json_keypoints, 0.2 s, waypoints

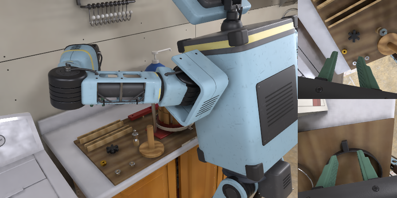R 321 -415 80, -1 1 -100, -100 -9 1, 38. L 400 377 263, 1 0 -100, -64 -77 -1, 38. Base. Camera -461 747 679, 73 -54 -42, -62 -78 -8
{"right": {"points": [322.2, -416.0, 199.8, 350.2, -412.0, 79.5, 292.0, -417.2, 80.0]}, "left": {"points": [398.6, 377.0, 383.4, 381.4, 355.0, 263.1, 418.4, 399.7, 263.6]}, "base": [0.0, 0.0, 0.000]}

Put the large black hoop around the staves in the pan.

{"right": {"points": [323.8, -417.0, 194.2, 351.7, -413.1, 74.0, 293.6, -418.2, 74.5]}, "left": {"points": [398.9, 376.7, 383.4, 381.7, 354.8, 263.2, 418.6, 399.5, 263.7]}, "base": [-0.2, -0.1, 0.000]}
